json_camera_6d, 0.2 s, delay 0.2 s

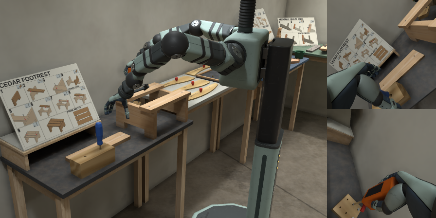R -185 -187 2094, -5 93 36, -98 -11 14, 36, tips 8 15 104, 17 62 105, 4 64 105, -10 66 102. L -194 22 1551, -2 92 39, 84 23 -50, 81, tips 12 11 103, 17 -90 104, 3 -90 105, -11 -90 102. Base. Camera 832, 2 -92 -38
{"right": {"position": [-0.185, -0.187, 2.094], "rotation": [-0.170, 0.345, -0.923, -0.984, -0.111, 0.140], "gripper": 0.036, "thumb": [0.008, 0.015, 0.104], "index": [0.017, 0.062, 0.105], "middle": [0.004, 0.064, 0.105], "ring": [-0.010, 0.066, 0.102]}, "left": {"position": [-0.194, 0.022, 1.551], "rotation": [0.548, -0.312, 0.776, 0.836, 0.228, -0.499], "gripper": 0.081, "thumb": [0.012, 0.011, 0.103], "index": [0.017, -0.090, 0.104], "middle": [0.003, -0.090, 0.105], "ring": [-0.011, -0.090, 0.102]}, "base": [0.000, 0.000, 0.000]}

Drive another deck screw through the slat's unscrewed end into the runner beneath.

{"right": {"position": [-0.185, -0.182, 2.095], "rotation": [-0.170, 0.345, -0.923, -0.984, -0.104, 0.143], "gripper": 0.021, "thumb": [0.012, 0.053, 0.090], "index": [0.016, 0.040, 0.099], "middle": [0.005, 0.051, 0.101], "ring": [-0.009, 0.061, 0.101]}, "left": {"position": [-0.195, 0.023, 1.552], "rotation": [0.548, -0.312, 0.776, 0.836, 0.227, -0.499], "gripper": 0.081, "thumb": [0.013, 0.011, 0.103], "index": [0.017, -0.090, 0.103], "middle": [0.003, -0.089, 0.105], "ring": [-0.011, -0.090, 0.102]}, "base": [0.000, 0.000, 0.000]}
